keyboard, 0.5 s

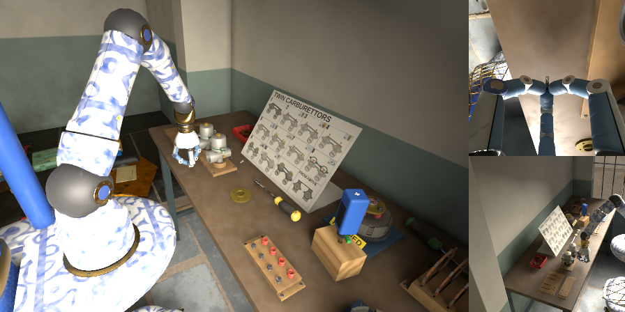R -168 546 825, 0 100 0, 99 0 -10, 2, tips 0 -10 132, 9 6 133, -5 3 130. Base. Camera 1410, 1 52 85, 100 -2 0

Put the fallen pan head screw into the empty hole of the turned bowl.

> r3 x2
